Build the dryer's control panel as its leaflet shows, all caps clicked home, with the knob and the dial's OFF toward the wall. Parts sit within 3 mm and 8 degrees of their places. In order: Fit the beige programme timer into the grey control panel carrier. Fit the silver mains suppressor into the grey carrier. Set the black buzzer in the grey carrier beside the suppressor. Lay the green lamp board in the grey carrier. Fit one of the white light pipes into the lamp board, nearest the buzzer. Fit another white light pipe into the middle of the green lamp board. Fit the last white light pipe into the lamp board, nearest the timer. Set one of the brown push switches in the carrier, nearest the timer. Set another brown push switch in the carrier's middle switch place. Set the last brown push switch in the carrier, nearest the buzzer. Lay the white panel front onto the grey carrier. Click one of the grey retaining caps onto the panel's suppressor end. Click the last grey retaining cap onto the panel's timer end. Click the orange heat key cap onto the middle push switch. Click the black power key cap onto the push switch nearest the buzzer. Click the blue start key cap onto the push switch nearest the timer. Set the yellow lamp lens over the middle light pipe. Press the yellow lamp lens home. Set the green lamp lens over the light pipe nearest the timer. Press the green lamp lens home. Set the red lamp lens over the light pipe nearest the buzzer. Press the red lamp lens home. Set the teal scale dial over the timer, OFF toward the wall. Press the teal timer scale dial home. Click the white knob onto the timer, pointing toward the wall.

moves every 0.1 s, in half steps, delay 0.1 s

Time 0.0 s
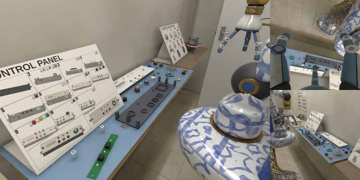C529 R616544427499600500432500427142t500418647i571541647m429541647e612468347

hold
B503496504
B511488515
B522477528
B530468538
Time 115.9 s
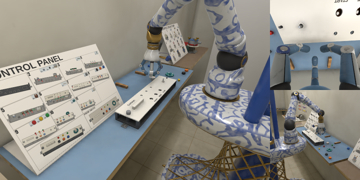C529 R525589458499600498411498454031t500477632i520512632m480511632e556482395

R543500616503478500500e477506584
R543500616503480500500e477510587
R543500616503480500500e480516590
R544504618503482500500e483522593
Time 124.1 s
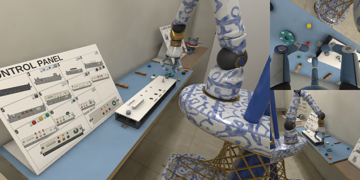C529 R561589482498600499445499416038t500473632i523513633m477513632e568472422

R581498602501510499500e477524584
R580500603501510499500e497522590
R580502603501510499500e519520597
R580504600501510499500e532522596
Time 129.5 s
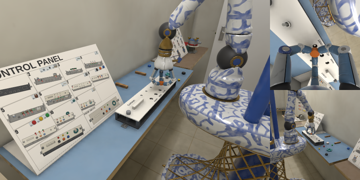C529 R533590424500600501496501400021t500481632i516508632m484509631e586466418

R473536459
R488524481499498501500
R496508493
hold
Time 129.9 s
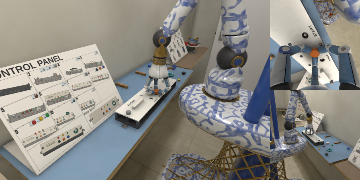C529 R529595418500600500499500400021t500481632i516508632m484509631e579468417

R500500500499500501500
hold
hold
R500502500e496502493
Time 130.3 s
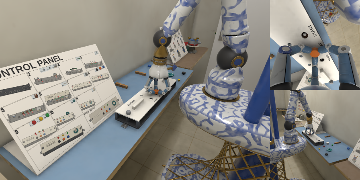C529 R529595418499600500499500400021t500481632i516508632m484509631e579468417

R500506500
R500508500
R500508500
R500504500
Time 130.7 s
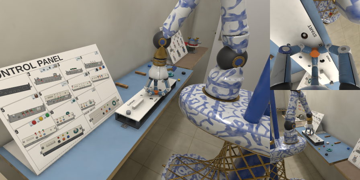C529 R529596418499600500499500400021t500481632i516508632m484509631e578468416

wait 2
R500504500t500507496i490494493m510492493
R500506500i489494493m511492492
R500508500t500508496
R500512500
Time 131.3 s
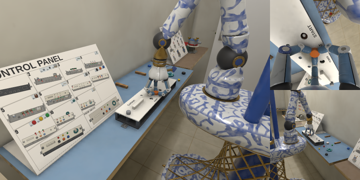C529 R529597418499600500499500400021t500481631i516508631m484508631e577468416

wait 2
R500504500
R500502500t500506497i491495495m508494495
R500500500t500502499i497498498m503498498
Rt500499500i501500500m500501500
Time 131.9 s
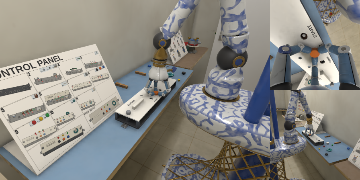C529 R529597418499600500499500400021t500481631i516508631m484508631e577469416

Rt500499500i501501500m499501500
Rt500498500i501501500m499501500
Rt500498500i502501500m498501500
Rt500496500i503502500m497502500
Rt500496500i503502500m497502500
Ri503502500m497501500
Rt500498500m499500500
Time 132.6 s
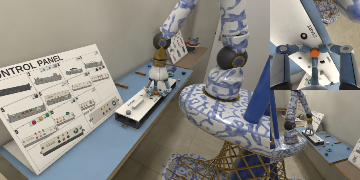C529 R529597418499600500499500400030t500476631i519510631m480511631e577468416

R501498501t500497500i503502500m498501500
R503480506500502500500t500497501i503502501m498502501
R508460514500504500500t500499501m498502501
R530460546500512500500t500500501m498502501
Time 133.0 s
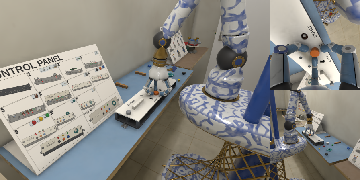C529 R529595419499600500498500400036t500473631i522512631m478512631e579468416

R552472580500520500500i501501501
R565484598500526500500
R569494603500530497500
R567500601500532497500
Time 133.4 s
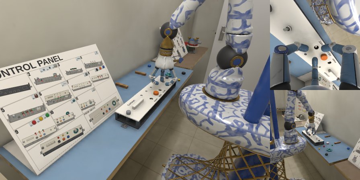C529 R539589434498600499485499401039t500473632i524513632m476513632e591465419

R569502603501536499500
R569500603503538497500
R567500604503538497500
R569502606503540497500
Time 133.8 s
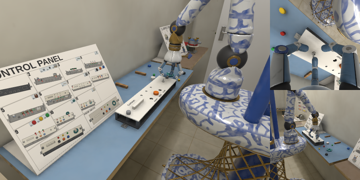C529 R553588457499600499459498409039t500473632i524513633m476514632e594465423

R570502604503540497500
R567500604501538499500
R566500603501538499500
R567502604503536497500e464518553
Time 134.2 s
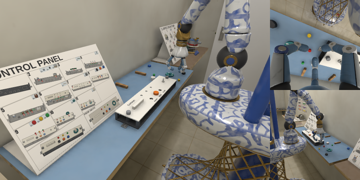C529 R569588483498600499432498427039t500473632i524513633m476514632e589467433

R569506603503532497500e464524561
R565520598501528499500e468532574
R559536590501526499500e473540583
R538548558504518499500e479536566
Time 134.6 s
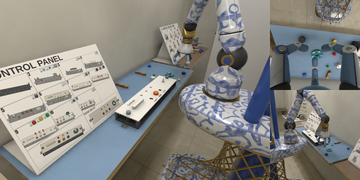C529 R583591505499600499416498445039t500473632i524513633m476514632e581474449

R519552526503510500500
R507532507
R501510501
hold
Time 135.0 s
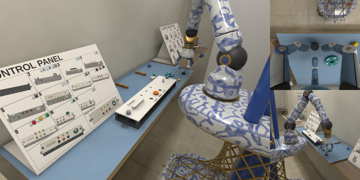C529 R586600511499600499413498451039t500473632i524513633m476514632e580478456

R499500499501500499500
hold
R500500500
R500502500t500502500i498499500m502499500
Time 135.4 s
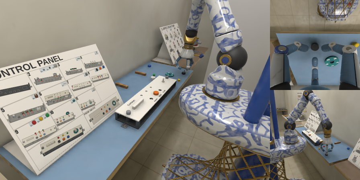C529 R586600511499600500413499451039t500473632i524513633m476514632e579478455

R500514500t500503499i497498499m503499499
R500528500t500501500i499499500m501499500
R501530501t500502499i497498498m503498499
R501526501t500500501i500500501m500500501
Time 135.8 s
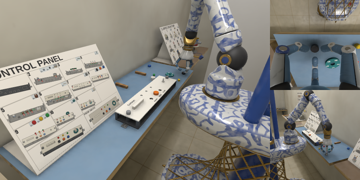C529 R586603511499600500413499451035t500475632i522512632m478513632e579480458

R500514500
Ri501501501
hold
Rt500503500i497499500m502499500
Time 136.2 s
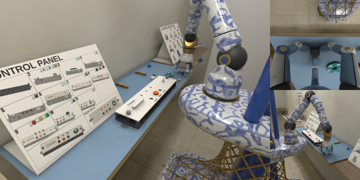C529 R586607511499600500413499451034t500475633i522512633m478512633e578481460

Rt500505500i495498500m504498500
Rt500505500i495497500m504497500
Rt500504500i496497500m504497500
Rt500503500i496497500m504497500
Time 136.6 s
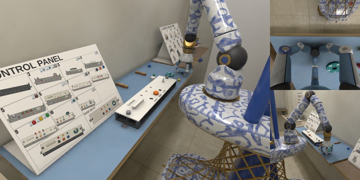C529 R586607511499600500413499451025t500480633i517510633m482510633e578481460

Rt500499499i499499499m501500499
Rt500502498i495497497m504498497
Rt500505496i491495494m508496494
Rt500507495i489494492m511494493
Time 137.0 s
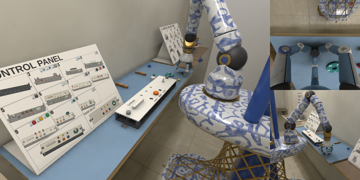C529 R586606511499600500413499451022t500480632i516509633m483509632e578481460

Rt500507496i490495493m510495494
Ri491495494
Rt500506497
hold
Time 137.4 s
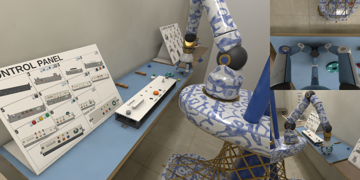C529 R586607511499600500413499451021t500481632i515508632m484509631e578481460

hold
R499472499500502500500
R495444494500504500500
R481424474500506500500
R465422448500508500500
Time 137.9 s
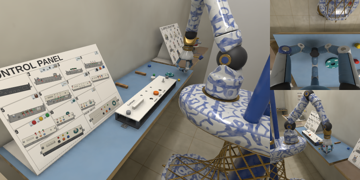C529 R586600510499600500412499452021t500481632i515508632m484509631e579478455

R449446422500510500500
R437472403497514500500
R431490397497516500500
R433498396497516500500
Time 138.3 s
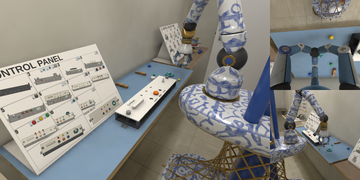C529 R576588494499600501409499459021t500481632i515508632m484509631e585469436

R431500394497516500500
R430500393499516501500m509494494
R431500394499516501500
R431500394497518500500
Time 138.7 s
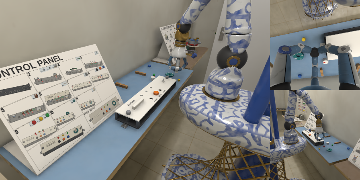C529 R561588471499600501404500471021t500481632i515508632m484509631e593465425

R431500394497518500500
R430500393499516501500
R430500393497516503500
R431500394496516501500
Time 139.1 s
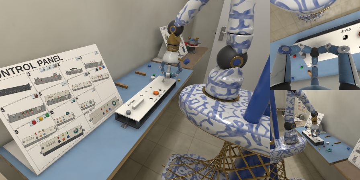C529 R547588447500600501401500483021t500481632i515508632m484509631e594465420

R431500394496516501500
R433502393497514503500
R431508394499512501500
R437514403499510501500e443514465
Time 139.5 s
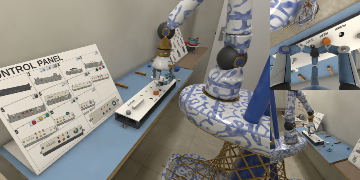C529 R531588421500600501400500496021t500481632i515508632m484509631e583467414

R454528431497506503500e447516467
R476536460497504503500
R491524484
hold
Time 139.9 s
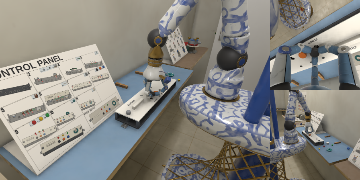C529 R523594408500600500400500501021t500481632i515508632m484509631e575469409

R501500499
hold
hold
R500504500
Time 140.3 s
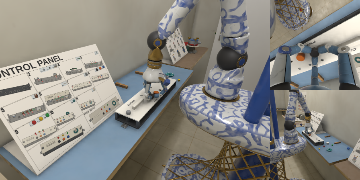C529 R522595407499600500400499501021t500481632i515508632m484509631e574470409

R500506500
R500508500
R500506500
R500504500
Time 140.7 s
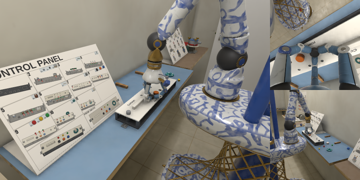C529 R522596407499600499400499501021t500481632i515508632m484508631e573470409

hold
hold
R500502500t500507496i490494494m510493494
R500506500t500508496i489493493m511493493
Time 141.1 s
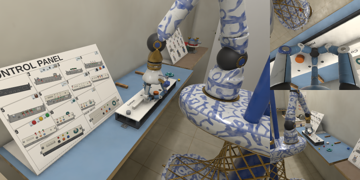C529 R522597407499600499400499501021t500481632i515508632m483508631e573470409

R500508500t500508495i489493492
R500510500
R500510500
Rt500508496
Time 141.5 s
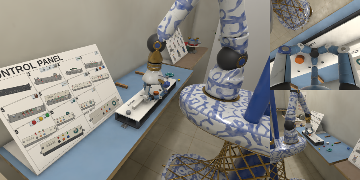C529 R522597407499600499400499501022t500480631i515508631m483508631e572470409

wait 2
R500504500
R500502500t500506497i492495495m509495495
Rt500502499i497498498m503498498
R500502500t500499500i501500500m499500500
Rt500499500i501501500m499501500
Rt500498500i501501500m499501500
Rt500497500i502501500m498501500
Rt500496500i503502500m497502500
Rt500496500i504502500m497502500
Rm497502501
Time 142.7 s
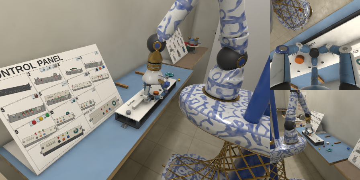C529 R522597407499600499400499501029t500476631i518510631m480510631e572470409

R500500500i503501501
R501496501t500496501i505503501m496502501
R501476507i506504502m495504502
R502456523500502500500t500499501i503502501m497503501
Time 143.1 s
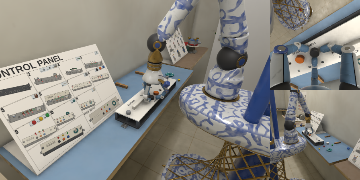C529 R522596408499600500400499501036t500472631i522512631m477512631e573470409

R506458565500506500500t500501501m500501501
R506474606500510500500
R508488626500512497500m501500500
R510496631501512499500
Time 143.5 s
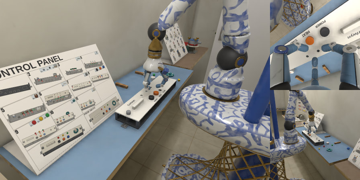C529 R523588428499600499400499508039t500473632i524514632m476513633e579468416

R511500632501514499500
R511500632501516499500
R511500632503516500500
R511502632503516500500
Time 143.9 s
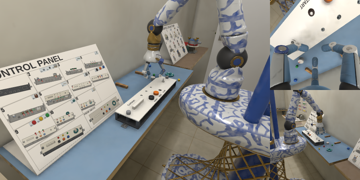C529 R525588457499600499402500519039t500473632i524514632m476514632e574470424

R511502632503518500500
R510500631503518500500e460528548
R510500631503518500500e459532552
R510502631501516501500e462538562
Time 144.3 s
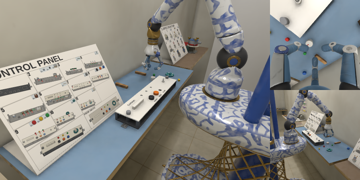C529 R527588486499600499405500532039t500473632i524514632m476514632e565476435

R511502632501516501500
R511500632503516500500
R510500631503516500500
R508504632503514500500
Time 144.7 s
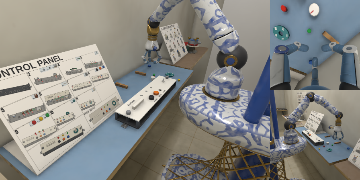C529 R528588512499600499409500542039t500473632i524513632m476514632e560483447

R508520626501512501500
R507536613501510501500
R504550575501508501500
R500556535
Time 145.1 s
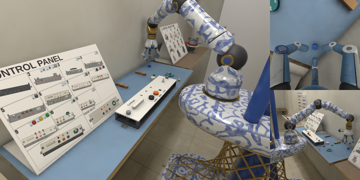C529 R530593538500600499413500550039t500473632i524513632m476514632e557500466

R498536513504502502500
hold
hold
hold
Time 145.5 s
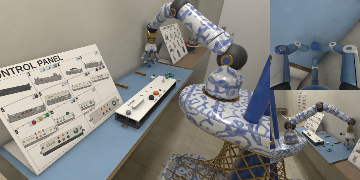C529 R530599541499600500414499551039t500473632i524513632m476514632e556506471

R500516500t500502500i498499500m502499500
R501530499i497499499m503498499
R499530499i499500500m501499500
R499524499t500502499i497499499m503498499
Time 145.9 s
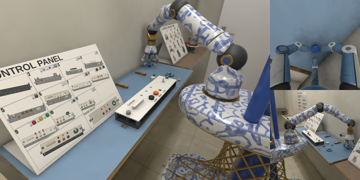C529 R530604541499600500414499551035t500474632i522513632m478512632e555508472

R501514499t500505498i494496497m506496497
Rt500500501i500500501m499501501
R500500500
Rt500500501i500500502m500500502
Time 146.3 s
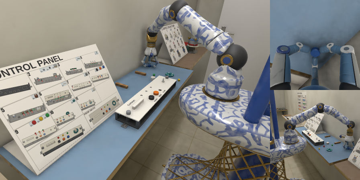C529 R530606541499600500414499551030t500477632i520511631m480511632e555508472

Rt500504500i497498501m504498501
Rt500505500i496498500
Rt500505500i496498500m505497500
Ri496498500m505497499
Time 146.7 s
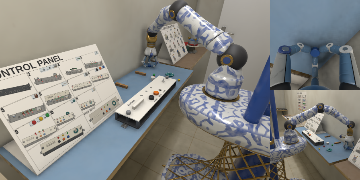C529 R530606541499600500414499551025t500480633i518510633m482510633e555508472

Rt500499499i498499499m502499498
Rt500502498i494497496m506497496
Rt500506496i491495493m509495493
Rt500507496i490494493m510494493
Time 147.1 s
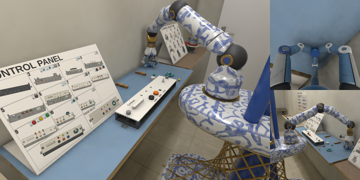C529 R530606541499600500414499551022t500480632i516509632m484509632e555508472

hold
hold
hold
R499472499
R500442492
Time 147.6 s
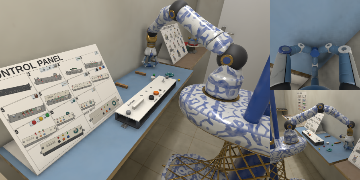C529 R530606541499600500414499551021t500481632i516509631m485509632e555508472

R501422463500502500500
R502418432499504499500e504426434
R503444404499504499500
R503474383499506499500
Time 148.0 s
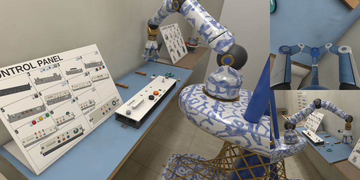C529 R530591533499600500415499552021t500481632i516509631m485509632e557496463

R504492373499506499500
R504498370499506499500
R504500370499506499500
R503500371496506498500
